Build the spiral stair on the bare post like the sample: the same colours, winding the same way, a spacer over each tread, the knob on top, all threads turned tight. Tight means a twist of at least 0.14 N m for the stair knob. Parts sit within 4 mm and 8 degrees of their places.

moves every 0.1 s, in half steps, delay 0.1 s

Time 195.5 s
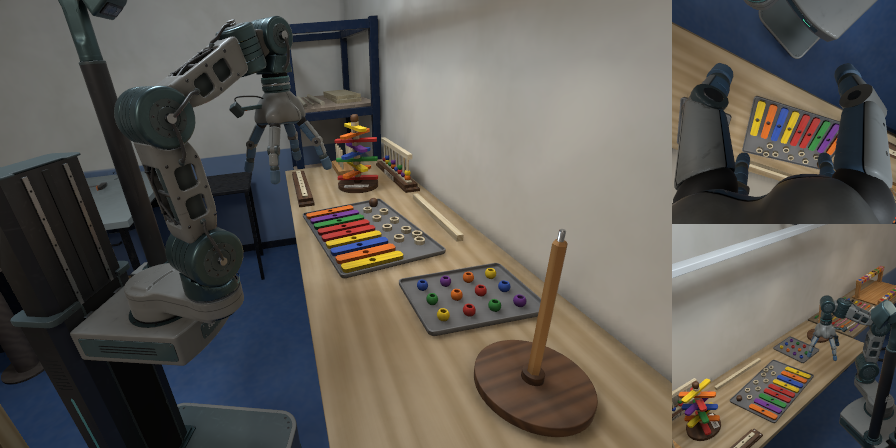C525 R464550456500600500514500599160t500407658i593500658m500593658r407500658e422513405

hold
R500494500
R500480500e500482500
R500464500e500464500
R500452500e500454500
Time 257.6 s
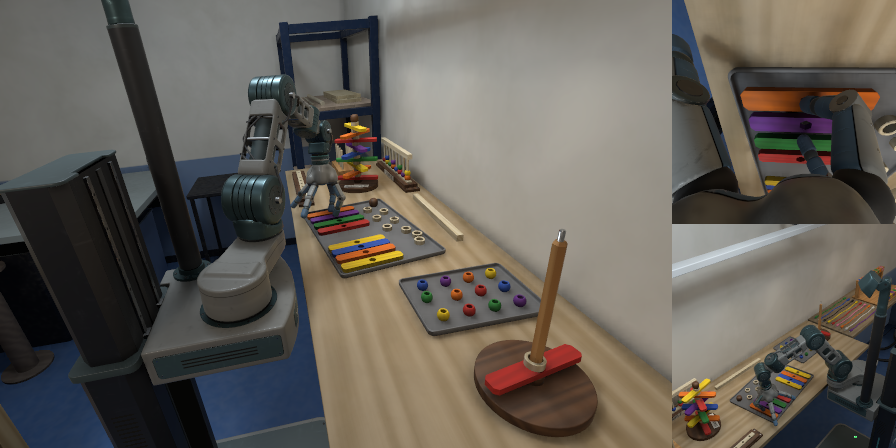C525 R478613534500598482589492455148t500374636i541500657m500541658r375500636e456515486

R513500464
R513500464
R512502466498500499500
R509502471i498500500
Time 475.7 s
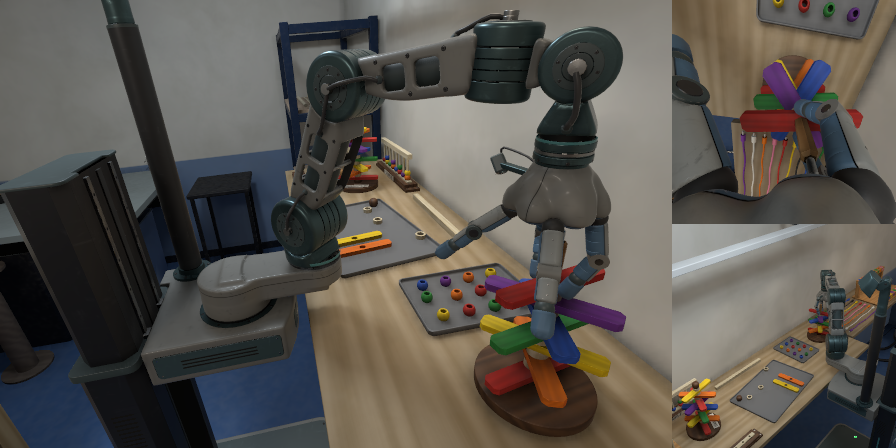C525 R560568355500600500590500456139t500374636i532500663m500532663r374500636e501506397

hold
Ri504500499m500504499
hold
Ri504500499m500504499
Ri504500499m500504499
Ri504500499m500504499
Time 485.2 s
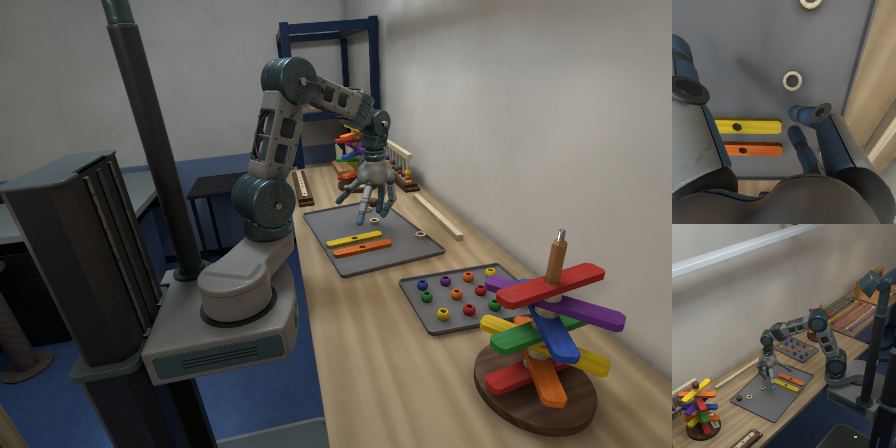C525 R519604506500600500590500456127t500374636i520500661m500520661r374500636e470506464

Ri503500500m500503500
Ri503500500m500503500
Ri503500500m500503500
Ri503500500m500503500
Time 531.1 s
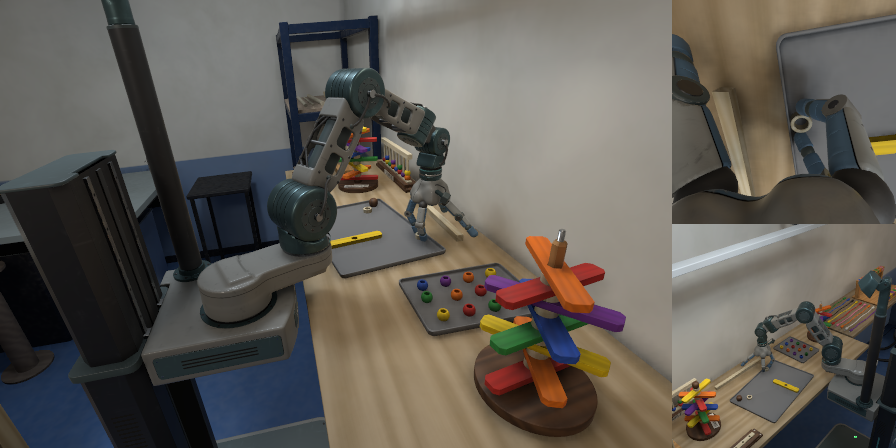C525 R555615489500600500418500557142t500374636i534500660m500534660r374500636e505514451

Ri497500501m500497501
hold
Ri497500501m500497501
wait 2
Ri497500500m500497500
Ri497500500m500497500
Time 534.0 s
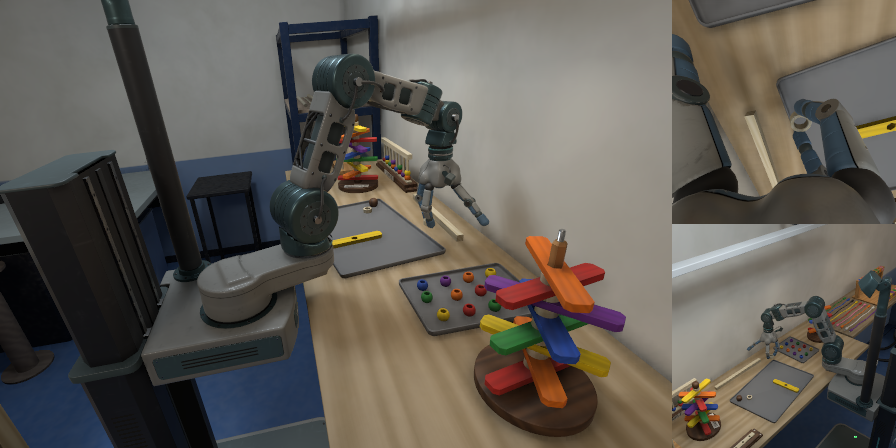C525 R558596473501600500433500575140t500374636i532500663m500532663r374500636e499507439

R517440399499540502500
R517440399499540502500
R516442401498540499500
R516442401498538499500
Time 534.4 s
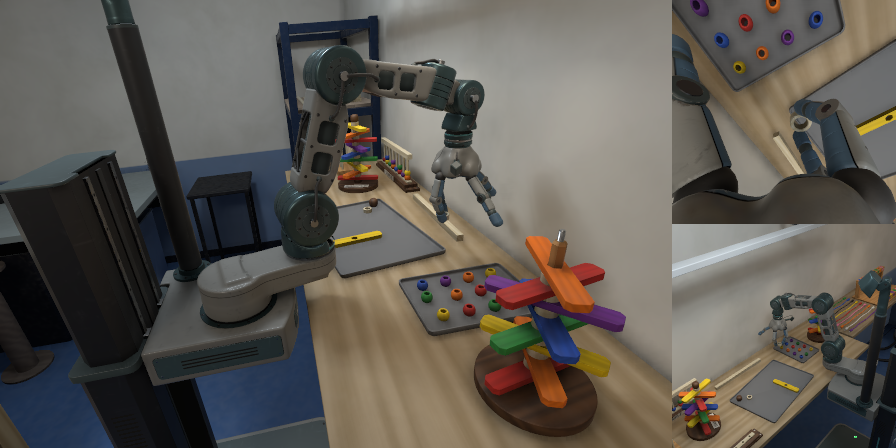C525 R561584452500600500457500590140t500374636i532500663m500532663r374500636e495504429

R515442403499538502500
R516442401499540502500
R516442401500540500500
R512442404500538500500
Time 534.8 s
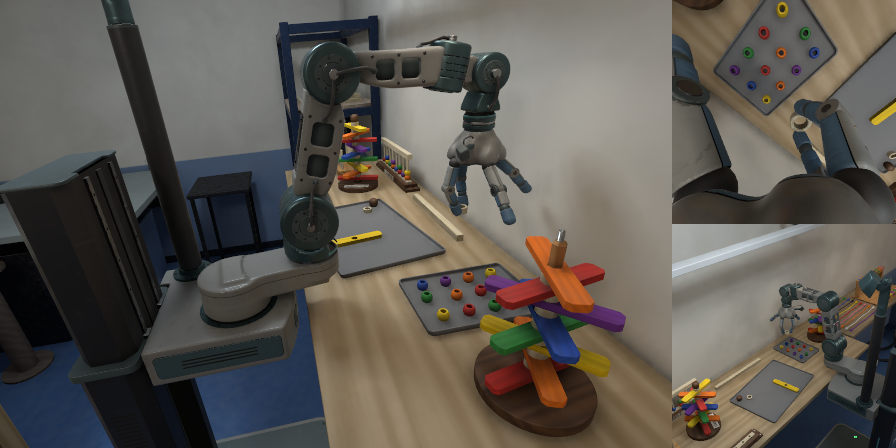C525 R565572431500600500484500599140t500374636i532500663m500532663r374500636e493502421

R511448412499534502500
R510456423499530502500
R511456426500530500500e517504455
R511450417500534500500e519504445
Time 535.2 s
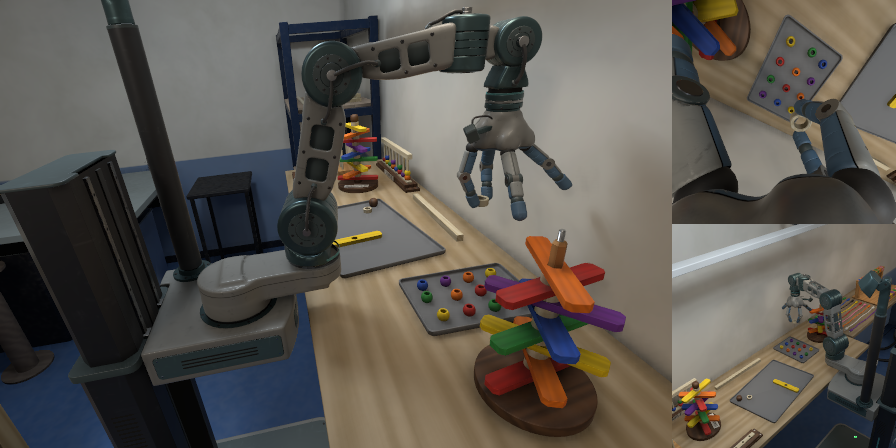C525 R567561413500600500510500600140t500374636i532500663m500532663r374500636e495503414

R511446406500538500500
R512446404500540500500
R511452406500540500500
R512460400500538500500
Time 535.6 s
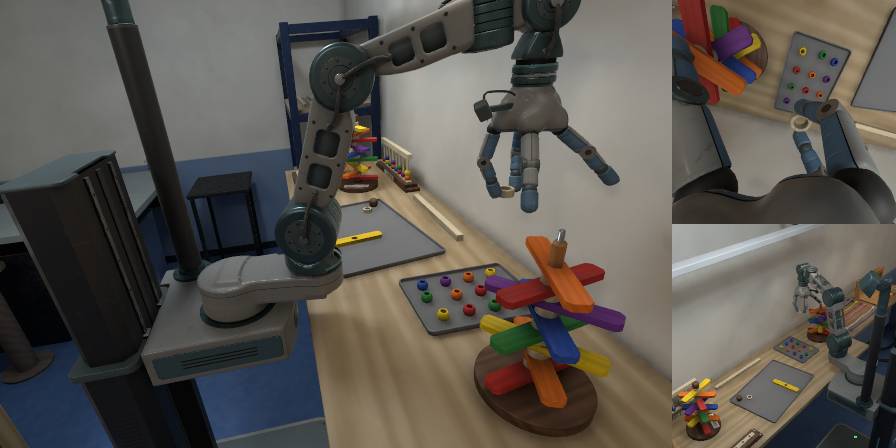C525 R569550395500600500536500593140t500374636i532500663m500532663r374500636e500504404

R513470398500538500500
R515482399500540500500
R513492402499538502500
R512500410499534502500
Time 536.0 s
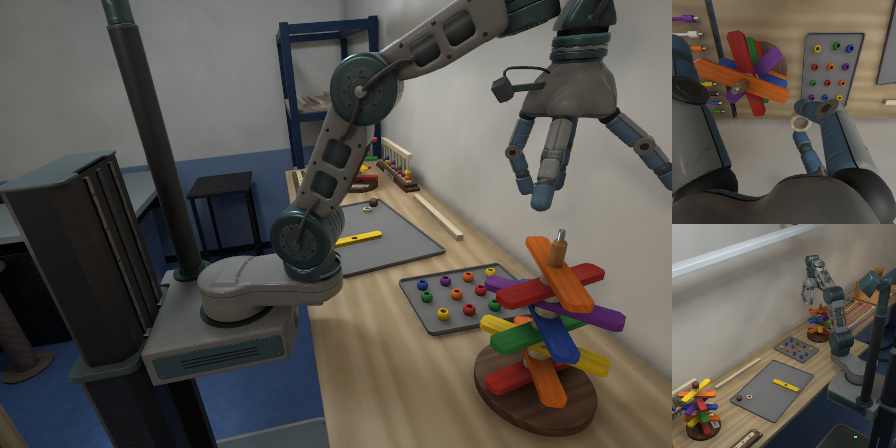C525 R572543374500600500561499579140t500374636i532500663m500532663r374500636e509509392

R510504427498526499500
R506506450498518499500
R503504470500510500500
hold
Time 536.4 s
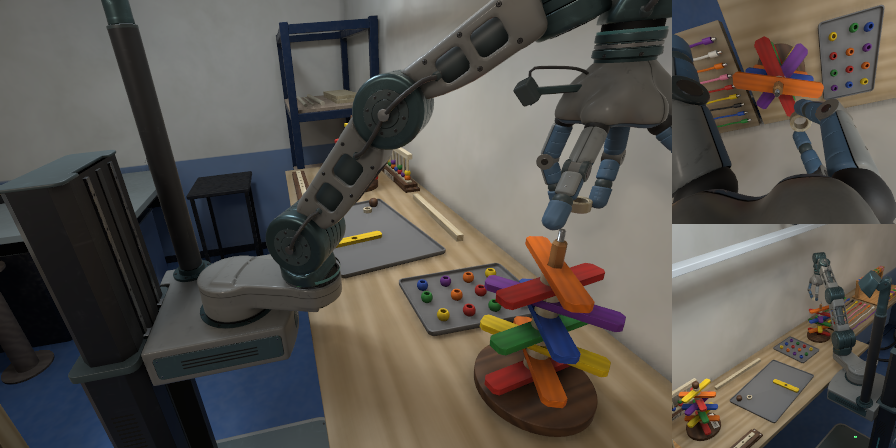C525 R573543358500600500575500566140t500374636i532500663m500532663r374500636e516515382

hold
R501500503498500499500
hold
hold
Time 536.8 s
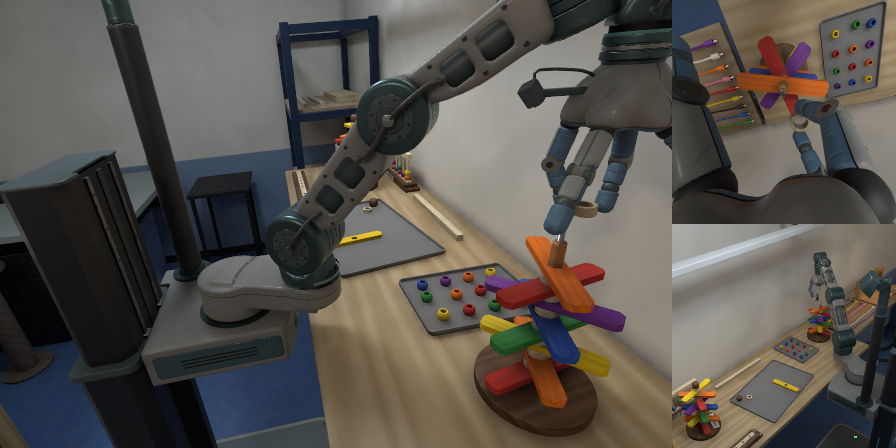C525 R574543357500600500577500564140t500374636i532500663m500532663r374500636e517515381

hold
hold
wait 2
R486502491
R473504483
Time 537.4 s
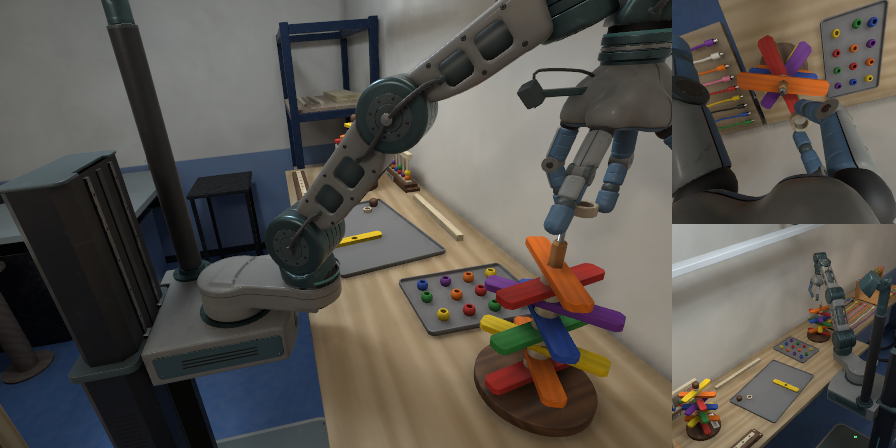C525 R574544357500600500576500564140t500374636i532500663m500532663r374500636e517515381

R460504477
R457506475
R467516480
R483526490
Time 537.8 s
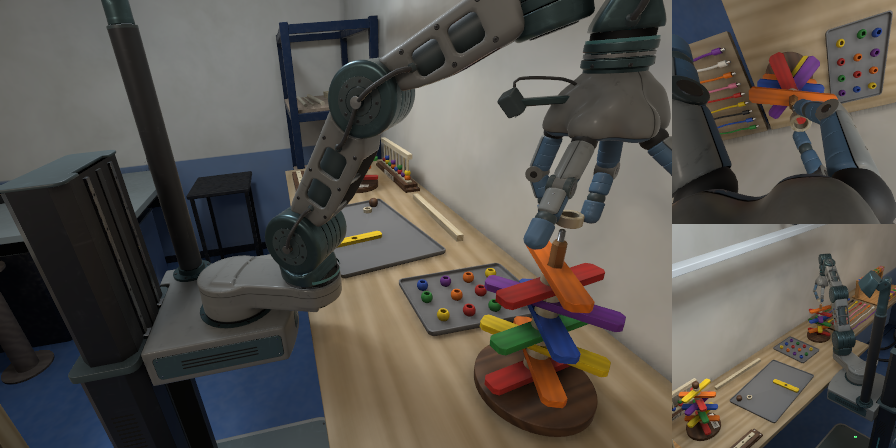C525 R566545352500600500576500564140t500374636i532500663m500532663r374500636e508510382

R495528497
R499526502
R499520502
R500516500
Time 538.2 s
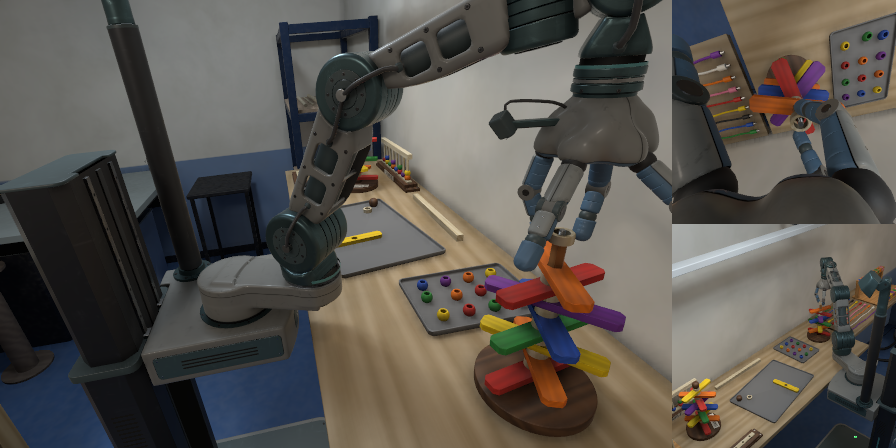C525 R565551351500600500576500564140t500374636i532500663m500532663r374500636e504507384

R501510498
hold
hold
hold
R499514502
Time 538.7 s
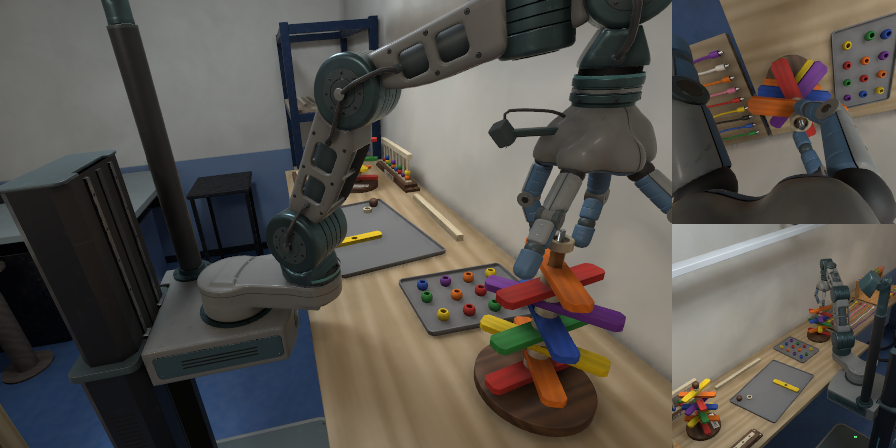C525 R565552351500600500576500564140t500374636i532500663m500532663r374500636e504507385

R500528500
R500530500
R500524500
R499514502
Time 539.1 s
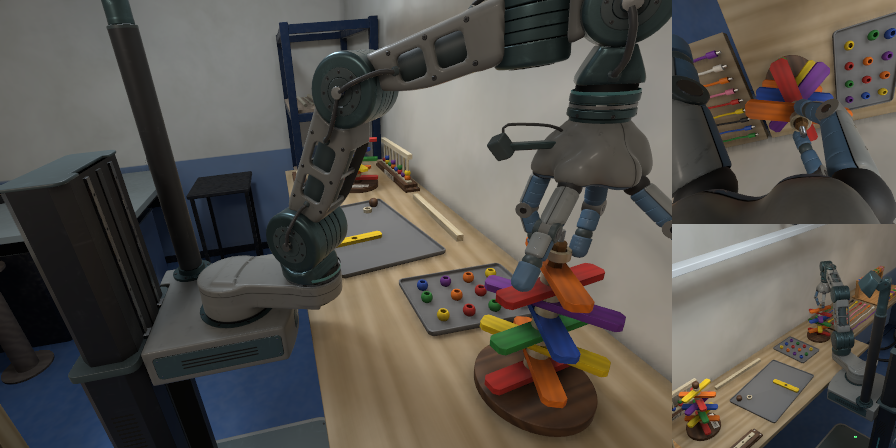C525 R565557351500600500576500564140t500374636i532500663m500532663r374500636e503507385

hold
R500500500
hold
hold
hold
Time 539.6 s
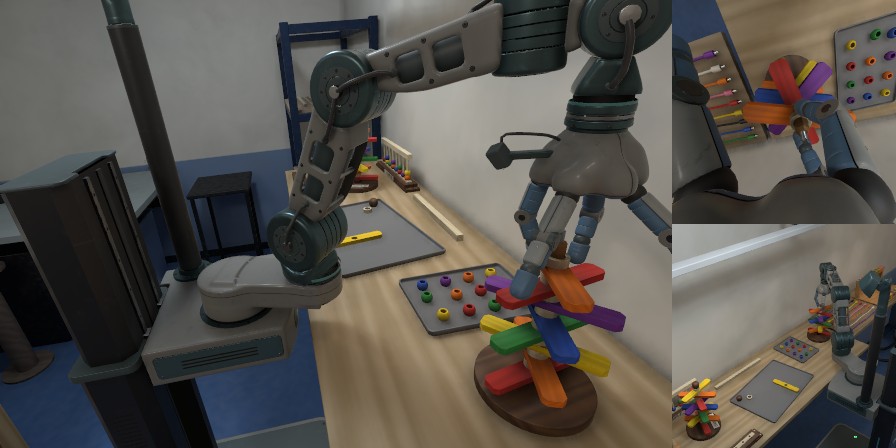C525 R565559351500600500577500564140t500374636i532500663m500532663r374500636e503507386

Ri503500500m500503500
hold
hold
Ri503500499m500503499
Ri503500499m500503499
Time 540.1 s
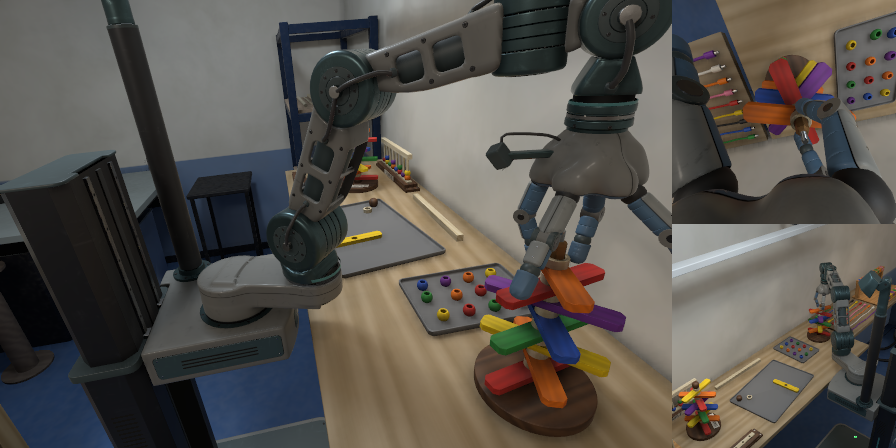C525 R565559351500600500577500564142t500374636i535500663m500535663r374500636e503507386

Ri503500499m500503499
Ri503500499m500503499
Ri503500499m500503499
Ri503500499m500503499
Ri503500499m500503499
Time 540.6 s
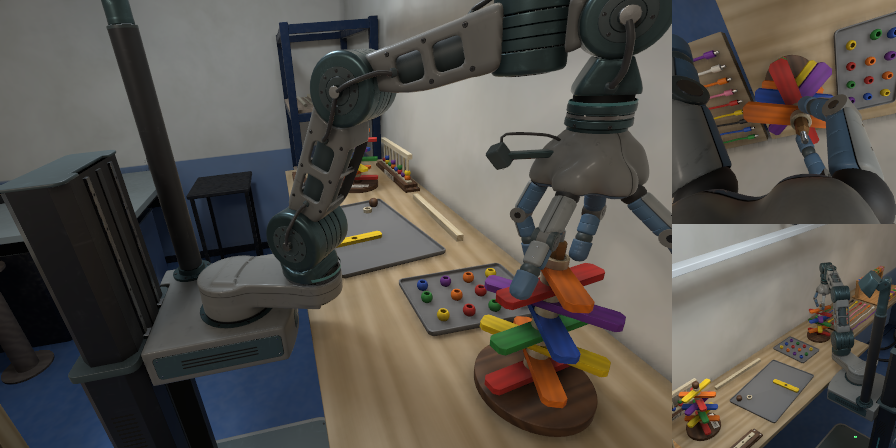C525 R565559351500600500577500564147t500374636i540500661m500539662r374500636e503507386

Ri503500499m500503499
Ri503500499m500503499
Ri503500499m500503499
R500492500i500500498m500501498
R501474498i499500498m500499498
R499448497i498500498m500498498
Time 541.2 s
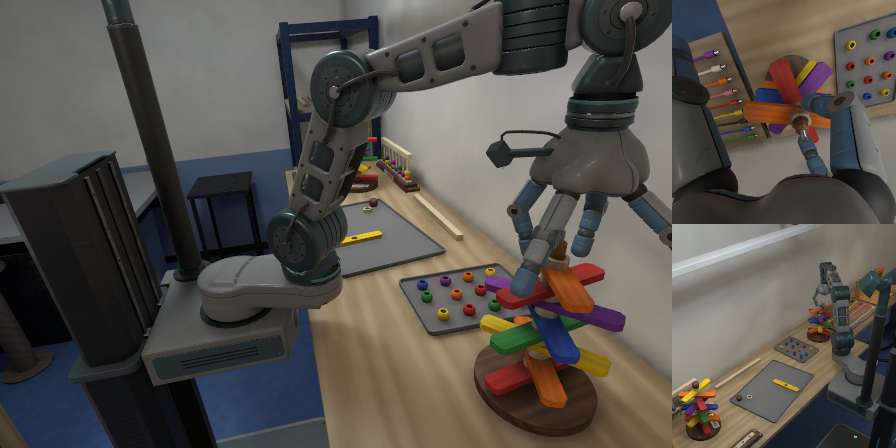C525 R565557351500600500576500564150t500374636i543500659m500543660r374500636e503507386

R496420498502502501500m500498498
R490414513502504501500
R478430536500508500500
R465456565500516500500
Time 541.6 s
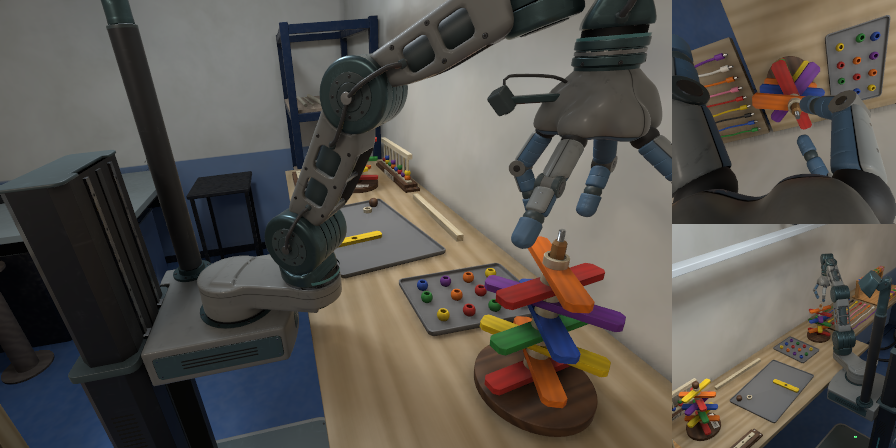C525 R563542352500600500578500563148t500374636i541500658m500541657r374500636e506508383

R455478590500520500500
R450494600500522500500
R447502603500524500500
R447508603502524501500
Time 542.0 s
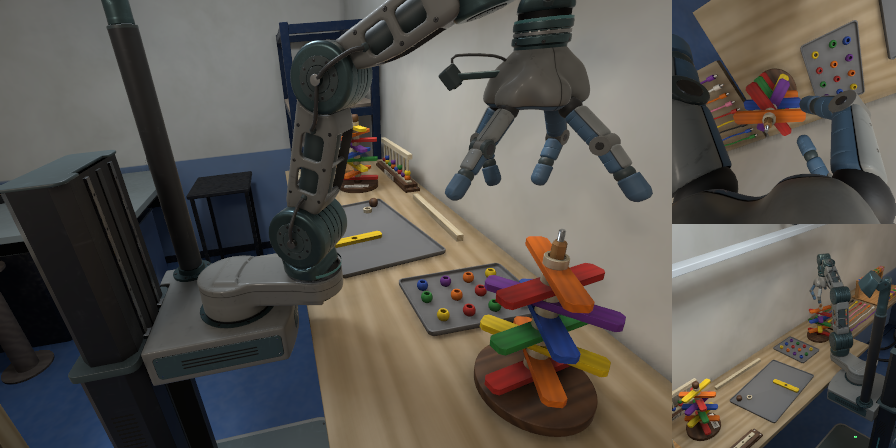C525 R554538371501600500586500551148t500374636i541500658m500541657r374500636e495503395

R448516601501522503500e432492574
R450526600501522503500e433496572
R451534599502524501500
R451540594500524500500
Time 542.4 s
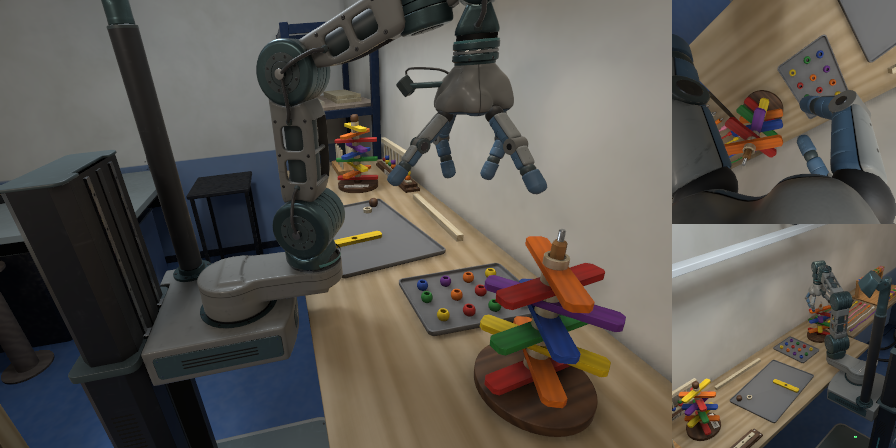C525 R543543392500600500594500535148t500374636i541500658m500541657r374500636e480501411

R451546590499522502500
R452552592501522503500
R453554590502522501500
R454554589500522500500
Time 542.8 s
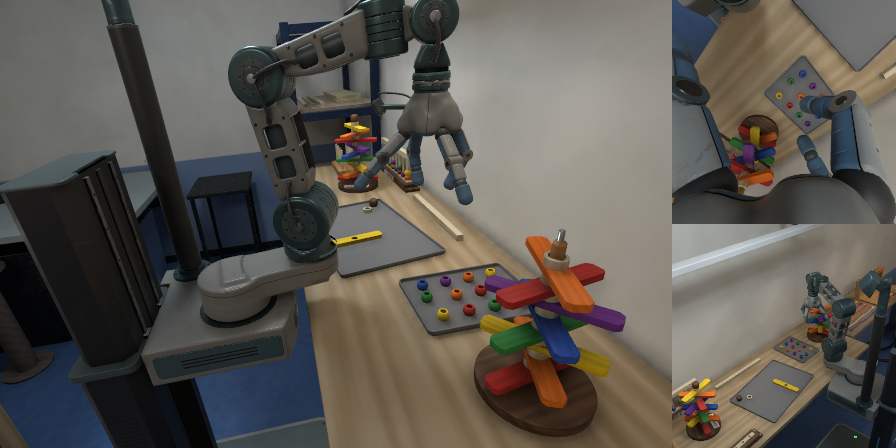C525 R533553411500600500598500519148t500374636i541500658m500541657r374500636e465502422

R454554589500524500500e444508538
R453552590500524500500
R452552592500522500500
R453554590502522501500e457504526
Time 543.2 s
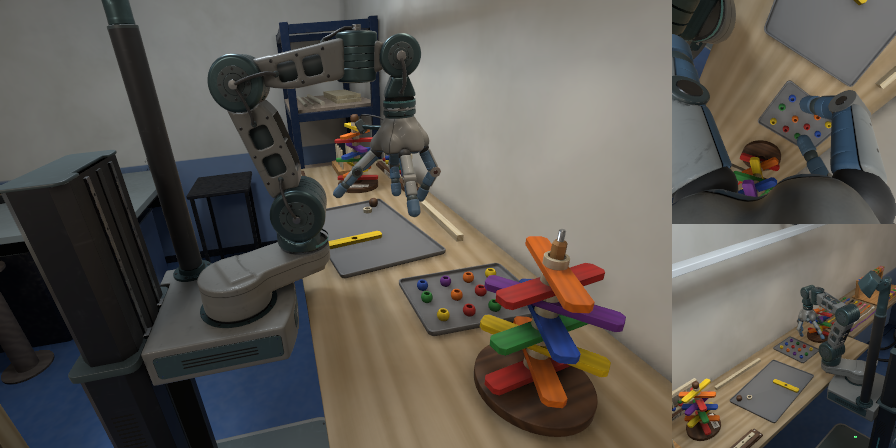C525 R523565430501600499600499502148t500374636i541500658m500541657r374500636e452503429

R455554590502522501500e463500527
R455554591502522501500
R455554591500522500500
R455554590502522501500
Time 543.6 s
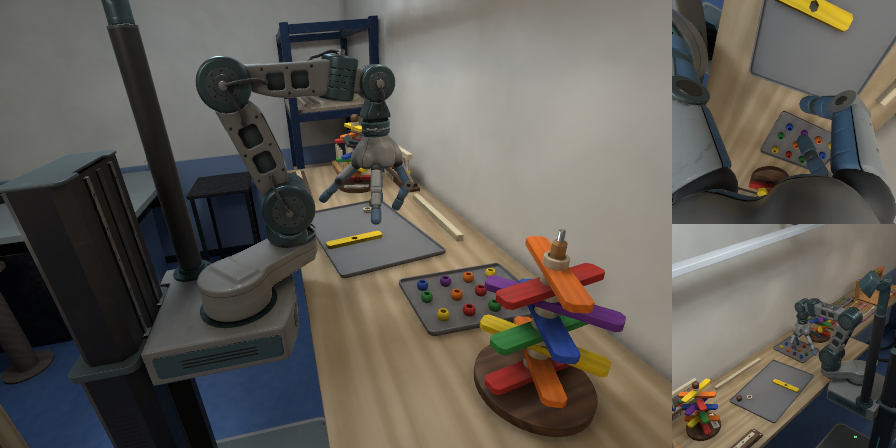C525 R514576449500600499599500485148t500374636i541500658m500541657r374500636e444504433

R457554590503522499500
R455554590503522499500
R455554591502522501500
R456556592502522501500
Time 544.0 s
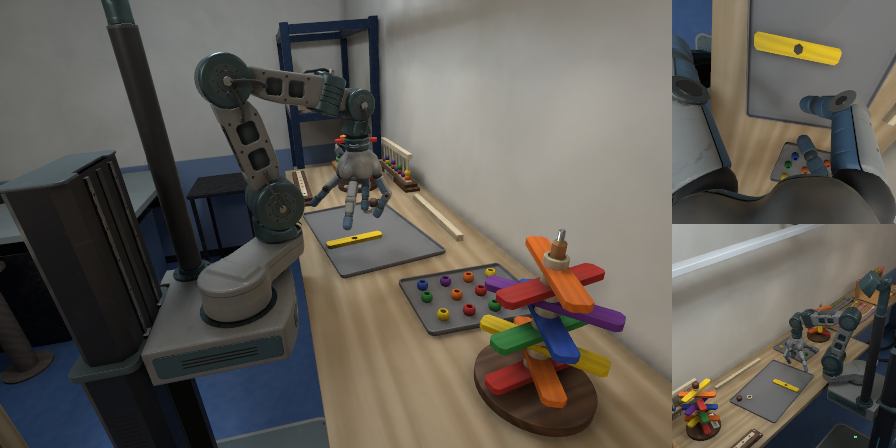C525 R504588468500600499595500469148t500374636i541500658m500541657r374500636e442502436

R459556591503522499500
R463558578503518499500
R474564554503512499500
R488560530502508501500
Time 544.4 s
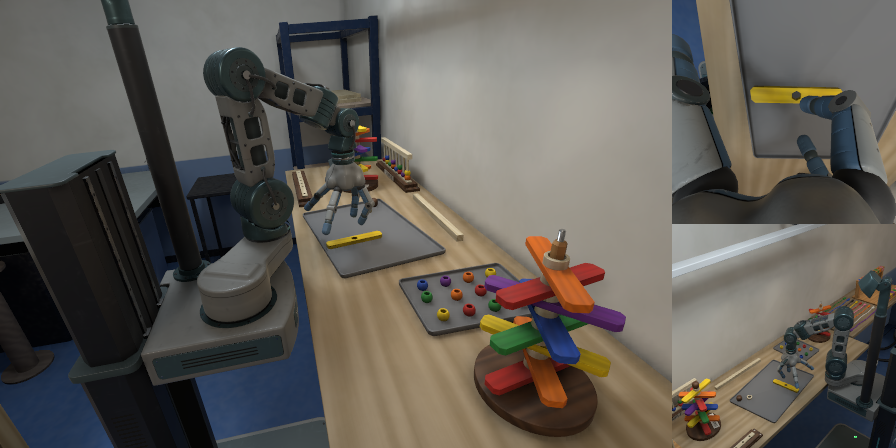C525 R496600485500600499590500456148t500374636i541500658m500541657r374500636e446501444

R498544510
R502524501
hold
hold
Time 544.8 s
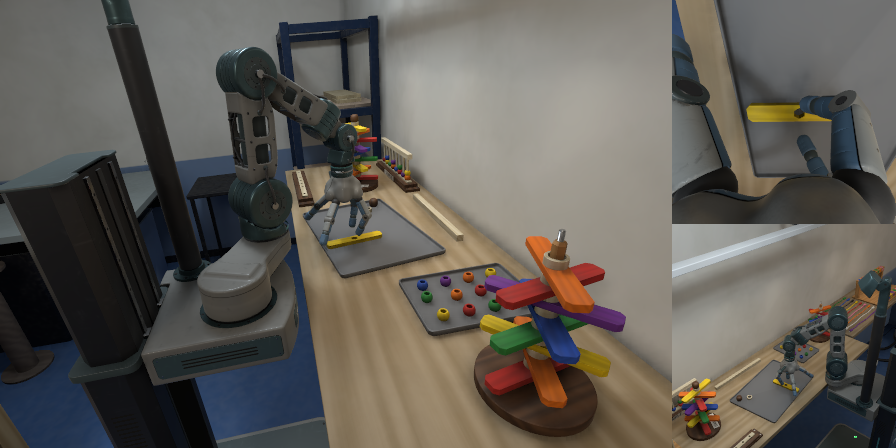C525 R495608488500600500588500453148t500374636i541500658m500541657r374500636e451501449

R500500500
hold
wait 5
R500516500
R500530500
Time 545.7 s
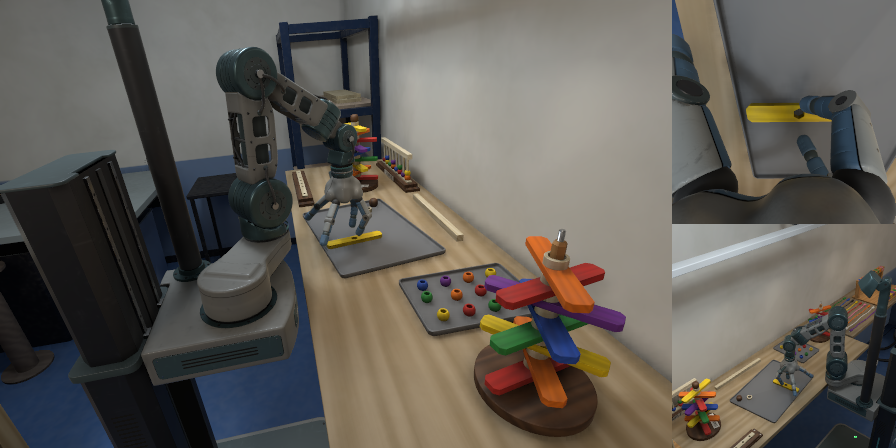C525 R495608488500600500588500453148t500374636i541500658m500541657r374500636e451501449

R500536500
R502530501
R500518500
hold
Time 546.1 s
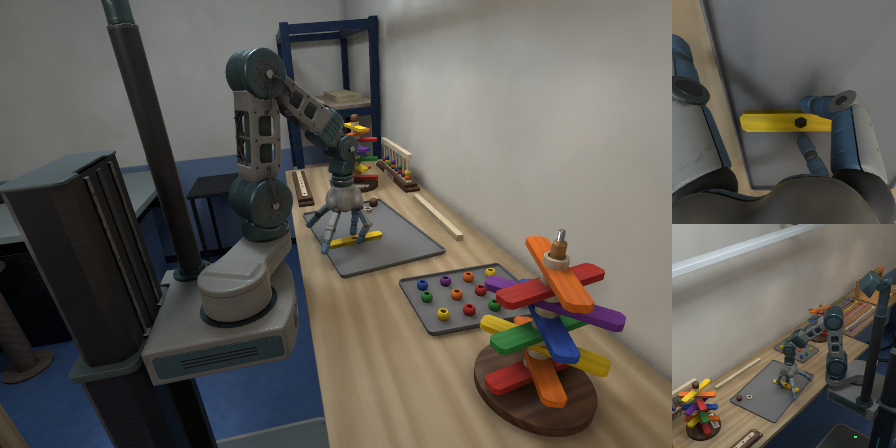C525 R495615488500600500588500453148t500374636i541500658m500541657r374500636e455501452

hold
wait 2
Ri496500501m500496501
hold
Ri496500501m500496501
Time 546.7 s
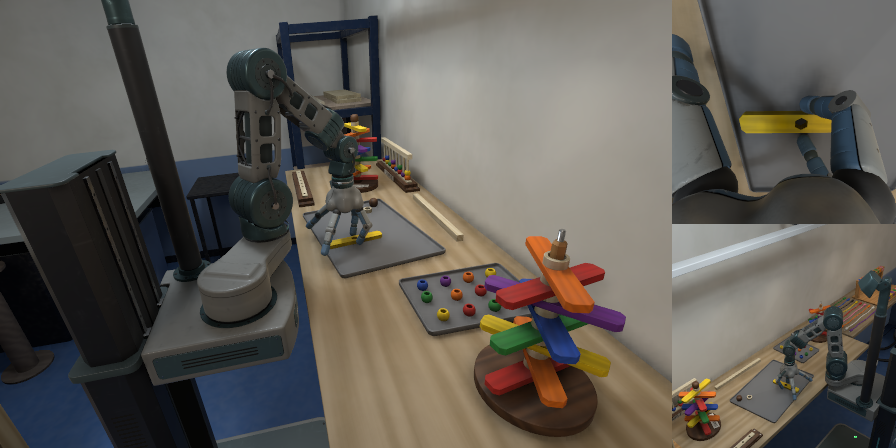C525 R495615488500600500588500453148t500374636i541500658m500540657r374500636e455501453

Ri496500501m500496501
Ri496500501m500496501
Ri496500501m500496501
Ri496500501m500496501
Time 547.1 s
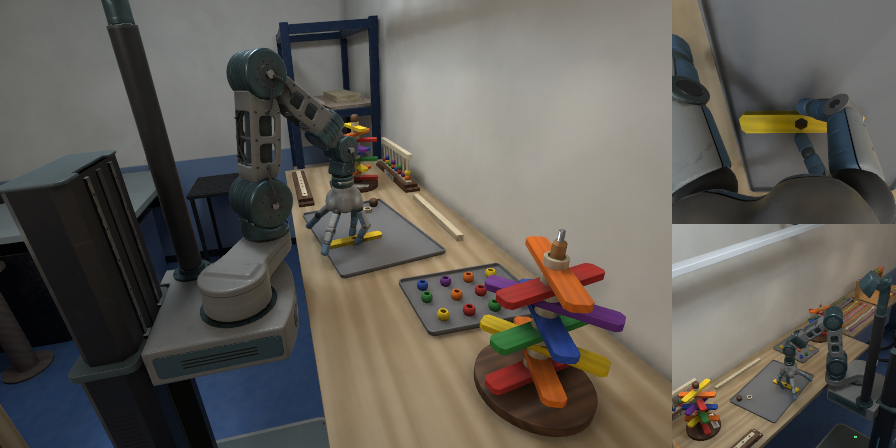C525 R495615488500600500588500453142t500374636i535500659m500535659r374500636e455501453

Ri496500501m500496501
Ri496500501m500496501
Ri496500501m500496501
hold
Ri496500501m500496501
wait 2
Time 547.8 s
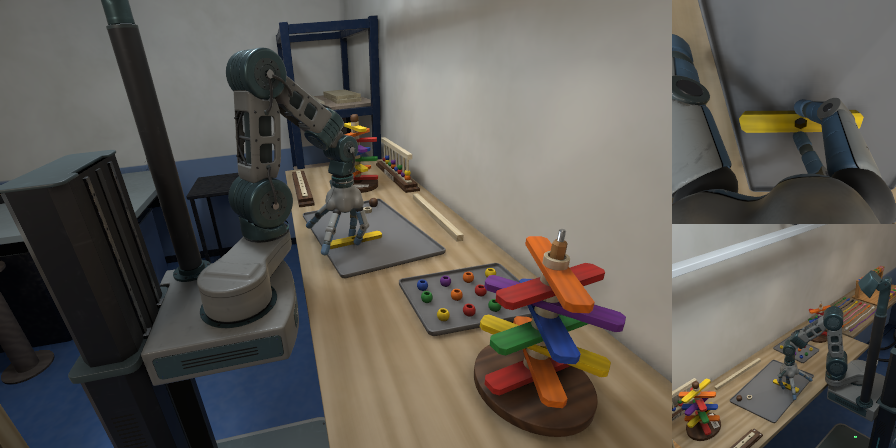C525 R495615488500600500588500453140t500374636i532500662m500532662r374500636e455501453

Rm500496501
Ri495500500
hold
Rm500498500
R500502500
hold
R500500500
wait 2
R500494500
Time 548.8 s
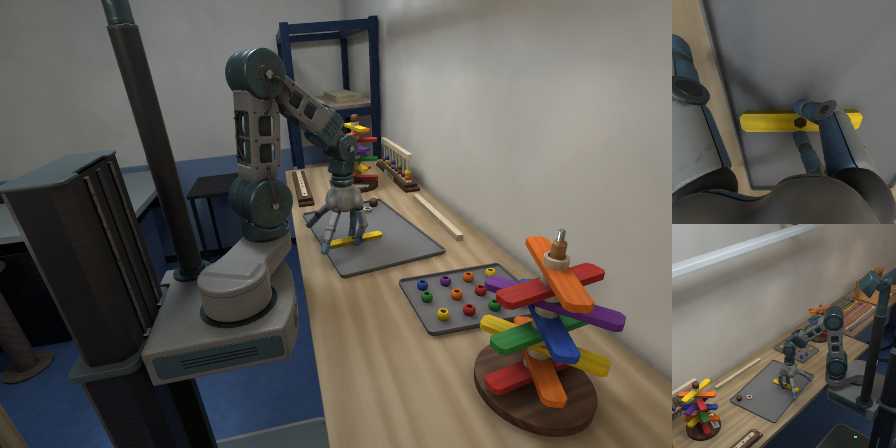C525 R495615488500600500588500453140t500374636i532500664m500532664r374500636e455501452

R500486500
R501482498
R501482498i496500500
R500486500
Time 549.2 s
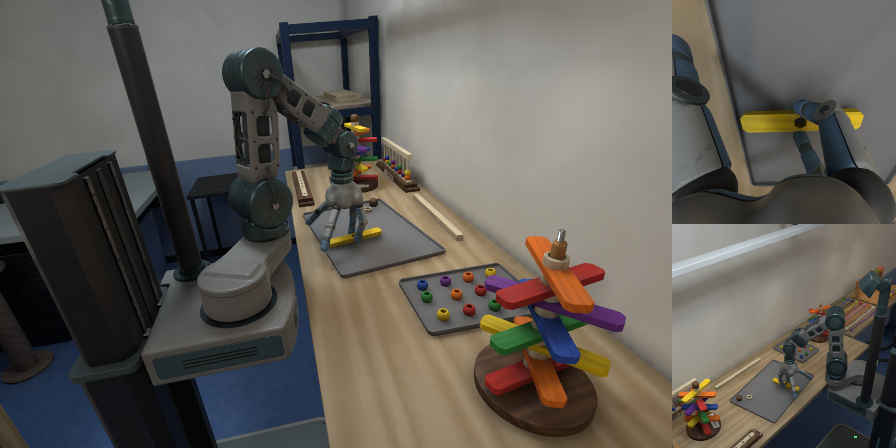C525 R495612488500600500588500453140t500374636i531500664m500533664r374500636e454501451

hold
hold
hold
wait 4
R502484496
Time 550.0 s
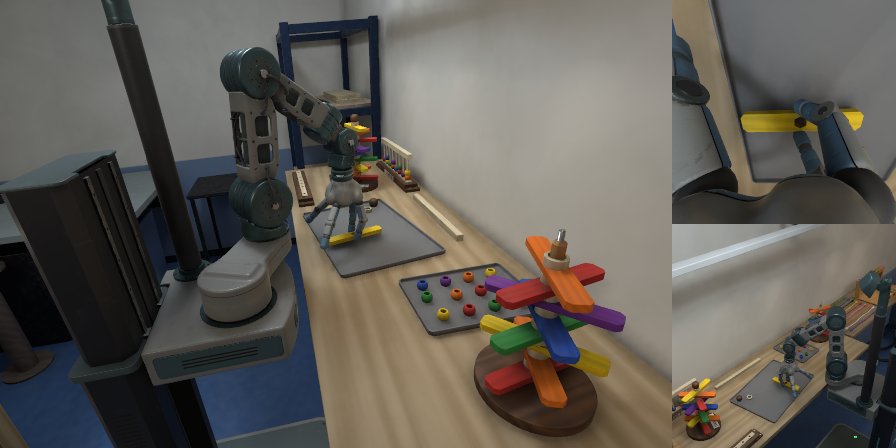C525 R495611488500600500588500453140t500374636i532500665m500533664r374500636e453501450

R504464491
R514448471501506498500
R522438449500512500500
R531436430500516500500
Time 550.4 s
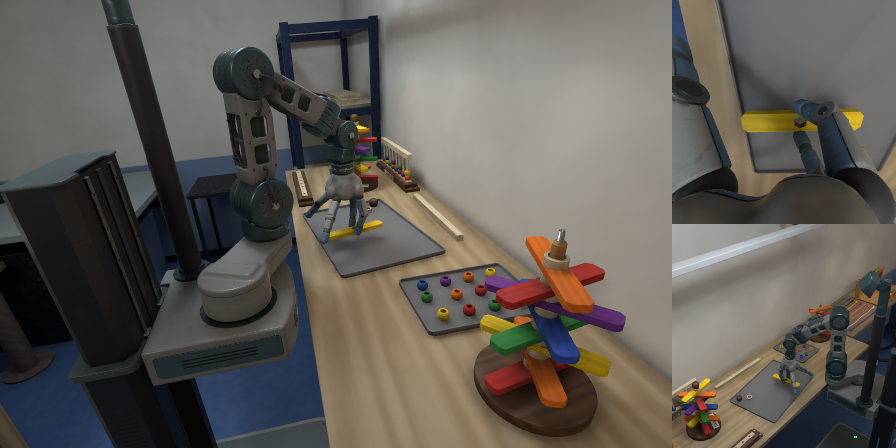C525 R496604486500600500588500452140t500374636i532500665m500533664r374500636e449500446

R537436422498518499500
R539438417497518501500
R539438417499518502500
R539438417499520502500
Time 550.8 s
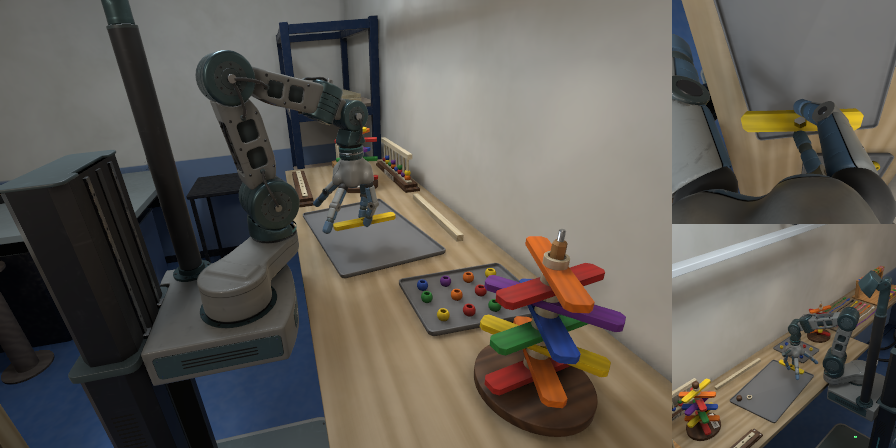C525 R503591470500600500581500442140t500374636i532500665m500533664r374500636e442502438

R539438417498520499500e495506502
R539438417498520499500
R539438417497518501500
R540438415497518501500
